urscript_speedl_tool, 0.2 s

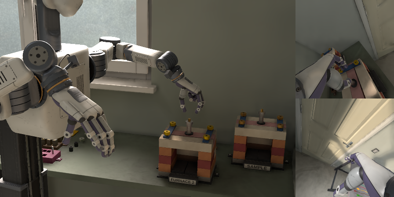R -136 405 938, 0 100 0, 91 0 -41, 96, tips 15 -12 123, 21 106 124, 4 106 125, -13 107 122, -28 104 102. L 182 593 1742, 0 100 0, -99 0 16, 36, tips 15 -22 124, 23 -72 126, 6 -73 125, -10 -40 66, -22 -39 60. Base. Camera 896, 0 30 95, 100 0 0

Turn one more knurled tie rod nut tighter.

speedl(in_tool([0.000, 0.000, 0.000, 0.00, 0.00, 0.00]), a=5) # right
rq_move(0) # right
set_thumb([0.000, 0.000, 0.000]) # right
set_index([0.000, 0.000, 0.000]) # right
set_middle([0.000, 0.000, 0.000]) # right
set_ring([0.000, 0.000, 0.000]) # right
set_little([0.000, 0.000, 0.000]) # right
speedl(in_tool([-0.170, 0.146, 0.066, 0.00, 0.00, 0.00]), a=5) # left
rq_move(160) # left
set_thumb([0.000, 0.000, 0.000]) # left
set_index([0.000, 0.000, 0.000]) # left
set_middle([0.000, 0.000, 0.000]) # left
set_ring([0.000, 0.000, 0.000]) # left
set_little([0.000, 0.000, 0.000]) # left
set_base([0.000, 0.000, 0.00])
